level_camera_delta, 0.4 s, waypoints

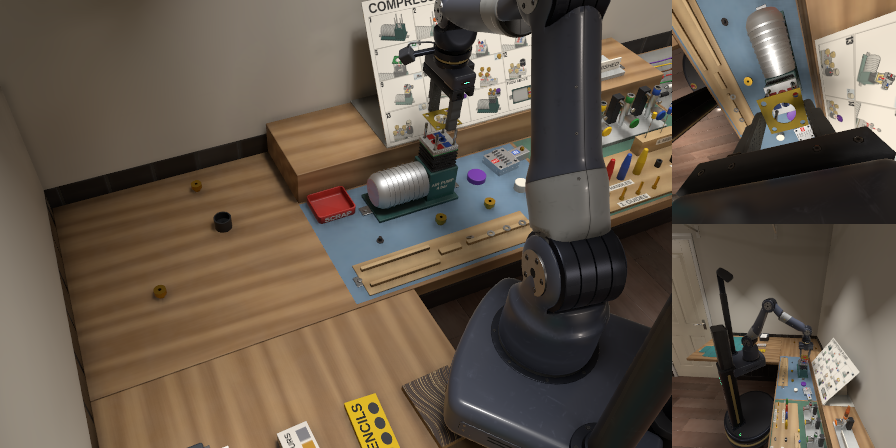R 213 762 1069, -1 100 0, -40 0 92, 57. Base. Camera 964, 0 71 71, 100 -1 0

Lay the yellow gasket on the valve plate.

R500511500501500500491 B500500500
